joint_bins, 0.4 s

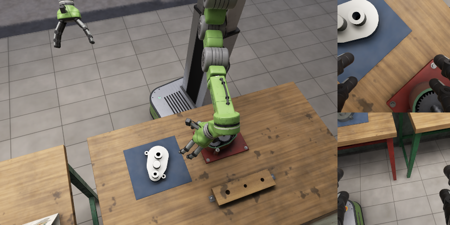R joints 6 2 87 19 85 -115 61, 609 -65 234, 21 71 -67, 95 -32 -4, 126, tips 18 -74 147, 18 74 147, -18 74 147, -18 -74 147. L joints 61 -3 77 31 82 -149 43, 360 534 115, 21 -29 -93, -82 -58 0, 104, tips 19 60 147, 18 -60 147, -18 -60 147, -18 60 147. Torso joints 736. Base. Camera 672 824 1019, -28 -43 -86, -87 48 5

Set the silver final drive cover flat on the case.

128 129 133 122 128 128 128 255 128 128 128 128 128 128 128 128 128 128 128 128 92 172 78 132 95 129 61 211 128 128 128 128 128 128 128 128 128 128 128 128 124 128 128 128
